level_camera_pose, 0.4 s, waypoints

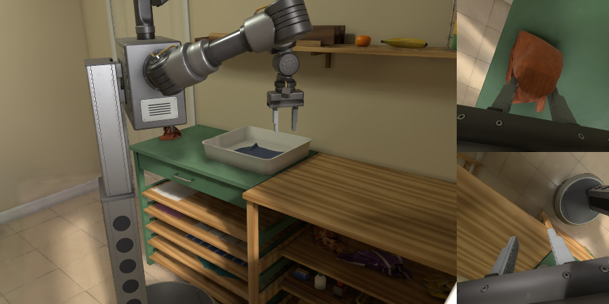R 173 372 1260, 0 100 0, -99 0 -12, 48. L -371 647 2235, 6 99 11, 87 0 -50, 49. Base. Camera 704, -1 34 94, 100 4 0
R543593565500600500401500488048 L407662809506599511587500450049 B500500500

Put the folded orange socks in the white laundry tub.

L407662808507599512586500450067
